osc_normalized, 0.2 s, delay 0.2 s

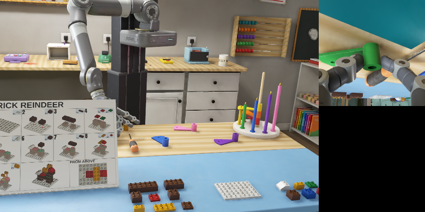R 381 -452 755, 54 6 -84, 1 100 7, 20, tips 0 -23 175, 30 126 156, 0 21 177, -30 126 155. Base. Camera 1512 -1260 1311, -69 66 -29, 68 73 5

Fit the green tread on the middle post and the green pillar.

[0.092, 0.104, 0.107, 0.001, 0.000, -0.028, 0.93, 0.000, 0.000, 0.000, 0.000, 0.000, 0.000, 0.000, 0.000, 0.000, 0.000, 0.000, 0.000, 0.000, 0.000, 0.000]
